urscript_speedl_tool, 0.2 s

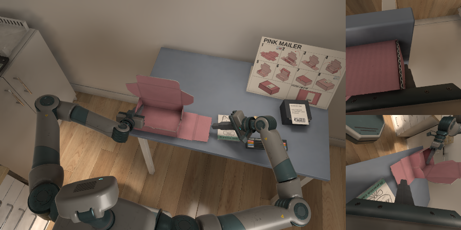R 172 1127 602, -69 65 33, -44 -73 52, 0. L -203 1173 746, 21 51 84, -97 1 23, 9. Base. Camera 1207, -2 86 51, 100 3 0

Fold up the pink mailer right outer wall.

speedl(in_tool([-0.067, -0.075, 0.060, -0.02, -0.22, -1.02]), a=5) # right
rq_move(255) # right
speedl(in_tool([-0.003, 0.013, 0.000, 0.16, -0.02, -0.27]), a=5) # left
rq_move(255) # left
set_base([0.000, 0.000, 0.00])
